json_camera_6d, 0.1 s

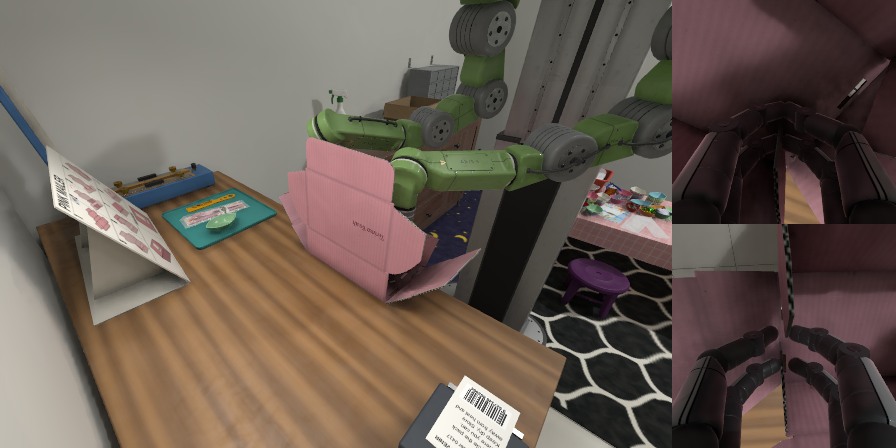R -11 -7 849, 5 86 50, 70 33 -63, 9, tips 19 -13 146, 18 12 145, -18 12 145, -18 -11 146. L 125 118 724, -7 88 47, 96 19 -20, 0, tips 18 4 144, 18 -5 145, -18 -8 144, -18 4 143. Base. Camera 1287, -1 -84 -54
{"right": {"position": [-0.011, -0.007, 0.849], "rotation": [0.709, -0.385, 0.591, 0.704, 0.330, -0.629], "gripper": 0.009, "thumb": [0.019, -0.013, 0.146], "index": [0.018, 0.012, 0.145], "middle": [-0.018, 0.012, 0.145], "ring": [-0.018, -0.011, 0.146]}, "left": {"position": [0.125, 0.118, 0.724], "rotation": [0.268, -0.434, 0.860, 0.961, 0.187, -0.205], "gripper": 0.000, "thumb": [0.018, 0.004, 0.144], "index": [0.018, -0.005, 0.145], "middle": [-0.018, -0.008, 0.144], "ring": [-0.018, 0.004, 0.143]}, "base": [0.000, 0.000, 0.000]}

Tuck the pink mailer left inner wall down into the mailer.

{"right": {"position": [-0.012, -0.006, 0.849], "rotation": [0.709, -0.386, 0.591, 0.704, 0.330, -0.629], "gripper": 0.000, "thumb": [0.019, -0.002, 0.142], "index": [0.018, -0.001, 0.140], "middle": [-0.018, -0.002, 0.140], "ring": [-0.018, 0.002, 0.140]}, "left": {"position": [0.128, 0.129, 0.730], "rotation": [0.272, -0.438, 0.857, 0.961, 0.177, -0.214], "gripper": 0.000, "thumb": [0.018, -0.024, 0.125], "index": [0.018, 0.036, 0.114], "middle": [-0.018, 0.032, 0.116], "ring": [-0.018, -0.035, 0.114]}, "base": [0.000, 0.000, 0.000]}
